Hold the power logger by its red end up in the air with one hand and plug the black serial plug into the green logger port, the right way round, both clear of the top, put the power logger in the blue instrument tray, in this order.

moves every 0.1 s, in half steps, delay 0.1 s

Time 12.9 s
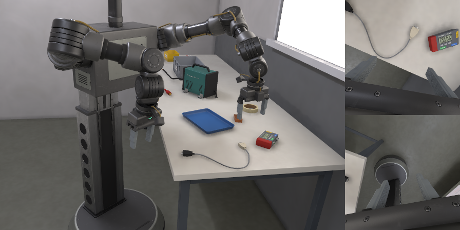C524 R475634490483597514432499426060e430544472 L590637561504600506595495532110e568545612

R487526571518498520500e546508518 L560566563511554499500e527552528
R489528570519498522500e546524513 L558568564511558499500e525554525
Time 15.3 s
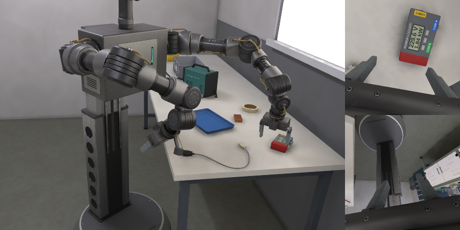C524 R480648511448574542436500423060e461559471 L621670576512598517582500443110e585571612

hold
R510506490
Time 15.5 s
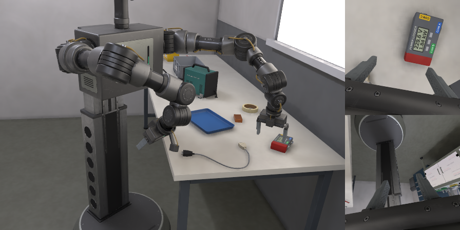C524 R476646512449575542436500423060e461559471 L619668577513598517582499443110e584572610

hold
hold
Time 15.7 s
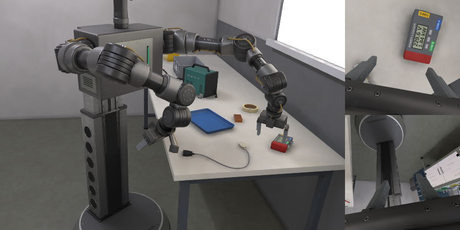C524 R479648510449574543436500423060e461560471 L621670575512598518582501442110e584573609

hold
hold
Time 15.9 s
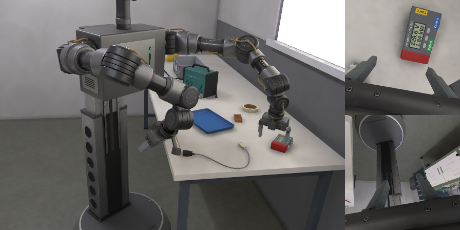C524 R479648510449574543436500423060e461560471 L621670575512598517582501442110e584573609

L510496501 B500500500
L530504497
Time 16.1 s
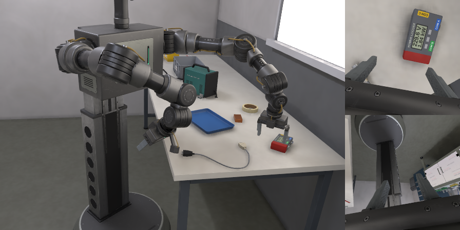C524 R478647511449575543436500423060e461560471 L621669576512598517582500442110e584573609

L541510496500498500500
L540514498
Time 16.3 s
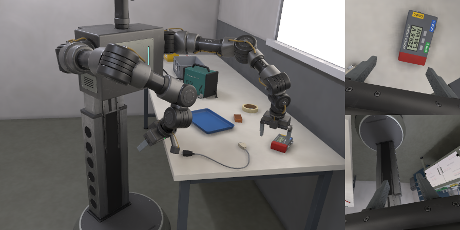C524 R479648510449574543436500423060e461560471 L626670575512598517582500443110e583574606

L526526502e489542476
L512540500500500500486e487548480
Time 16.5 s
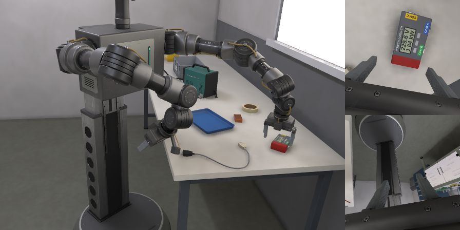C524 R478648510449574543436500423060e461560471 L629673575512598517582500443110e582578603

L504546500e489544483
L504540498500500500474
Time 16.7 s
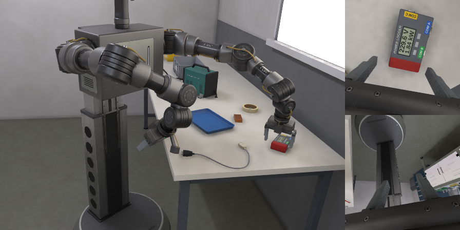C524 R478648510449574543436500423060e461560471 L629678575511598517582501443096e581583601

L502526499
L498514501
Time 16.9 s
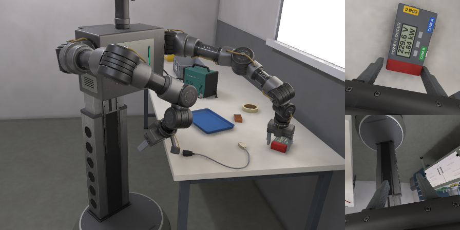C524 R479648510449574543436500423060e461560471 L629681575511598518582501443081e580586600

L498506501
hold
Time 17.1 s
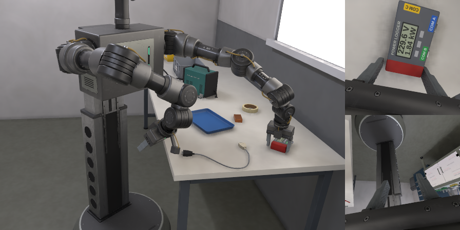C524 R478648510449574543436500423060e461560471 L629682575511598517582500443081e580587600

hold
L500500500502500499460
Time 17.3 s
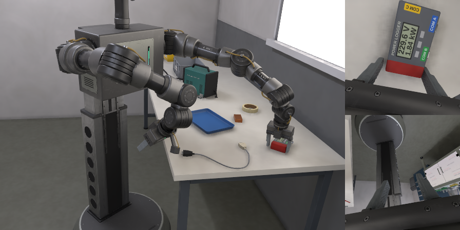C524 R478648510449574543436500423060e461560471 L629682575511598517582500443081e580587600

L500500500501500497460
L498498501499500498460
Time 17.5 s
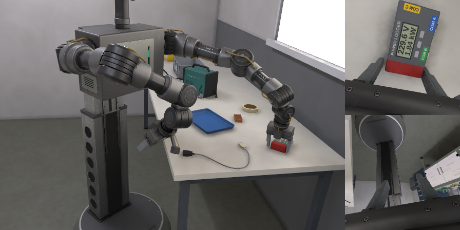C524 R478648510449574543436500423060e461560471 L629682575512598518582500443070e580587600

L500498500500500500490
L500500500500500500490
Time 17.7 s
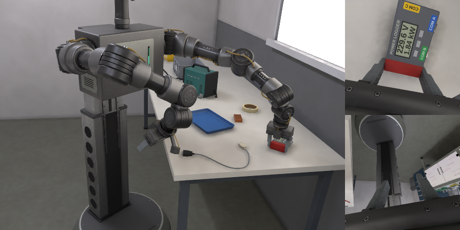C524 R478648510449574543436500423060e461560471 L629682575512598518582500443069e580587600

L500500500500500500490
hold
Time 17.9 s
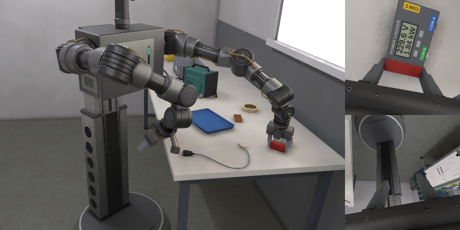C524 R478648510449574543436500423060e461560471 L629682575512598518582500443069e580587600

hold
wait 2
L500476500
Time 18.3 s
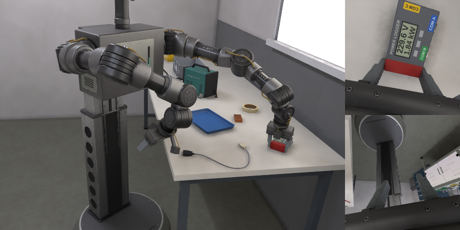C524 R478648510449574543436500423060e461560471 L629682575512598518582500443069e580587600

L500450500
L500418500
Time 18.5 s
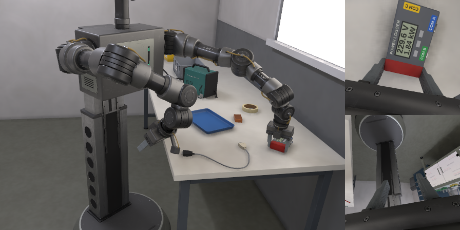C524 R478648510449574543436500423060e461560471 L629679575512598517582500443069e581583602

L498400501
L499392498
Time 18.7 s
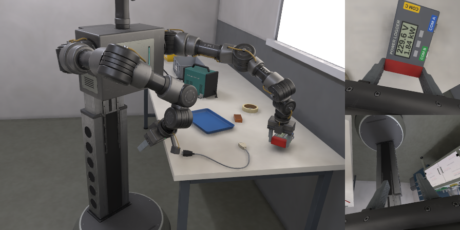C524 R479648510449574543436500423060e461560471 L629670575512598517582500443069e583576605

L497402499
L498426501
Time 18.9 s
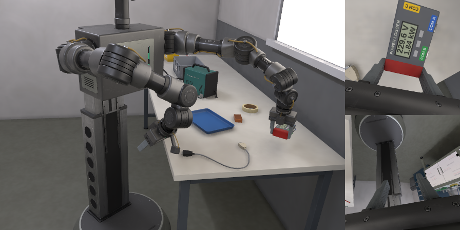C524 R478648510449574543436500423060e461560471 L629659575512598517582500443069e583569606

L500452500
L500476500
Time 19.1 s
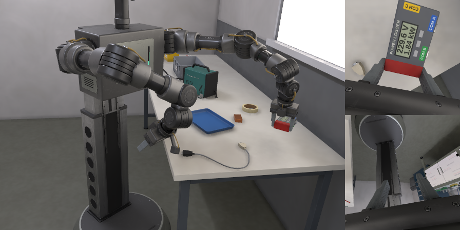C524 R478648510449574543436500423060e461560471 L629652575512598517582500443069e583566607

hold
hold
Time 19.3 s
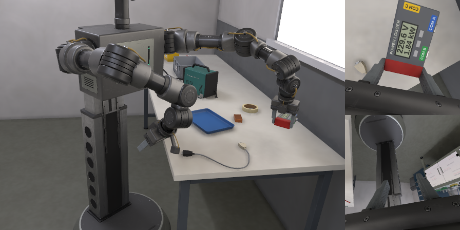C524 R478648510449574543436500423060e461560471 L629650575512598517582500443069e583565607

hold
B500500503
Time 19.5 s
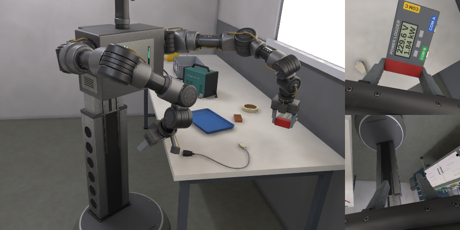C524 R478648510449574543436500423060e461560471 L629651575512598517582500443069e583565607

B498500512
B496500526
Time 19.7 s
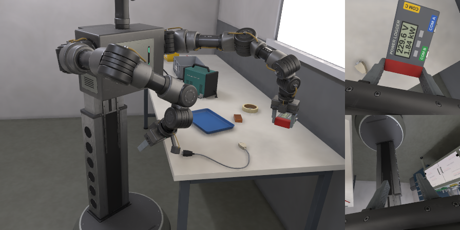C524 R479648511448574542437500423060e463560472 L629651577512598518583500444069e582565609

L499498507 B494500540
R501498506 L500498509 B493500551
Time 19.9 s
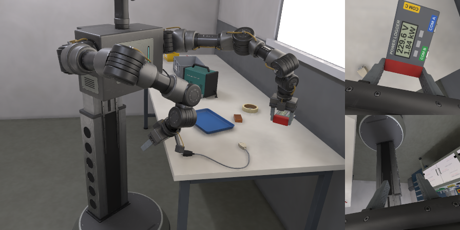C524 R484648514446574539441500419060e470560474 L630651590511598519586500449069e581565618

B491500560
R501500502 L499498503 B490499567
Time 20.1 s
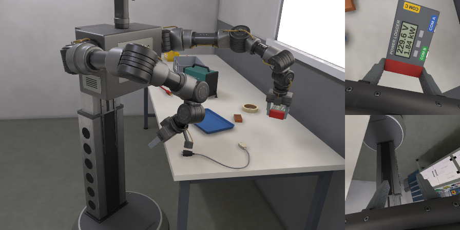C524 R491648521442574534449500414060e480560479 L629651609509598519591500458069e578565633

B490499571
L499496503 B489499574
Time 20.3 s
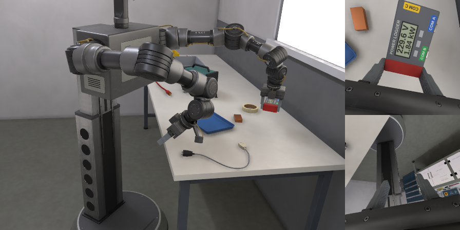C524 R498648528439574528459500409060e492560486 L626651632507598520595500468069e573565650

B489499573
R498498501 B490499569
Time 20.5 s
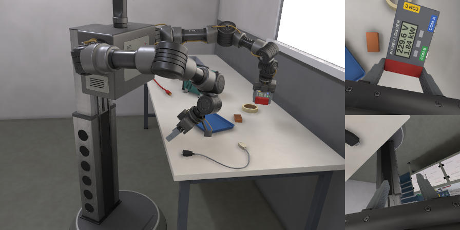C524 R505648537436574520469500405060e503560495 L620651655504598520598500478069e565565667

B491499564
B492499555
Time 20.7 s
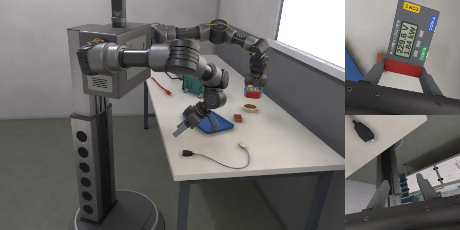C524 R509647546435574514479500402060e512560504 L612651675502598521599500488069e556565681

L499496494 B493500546
B495500533
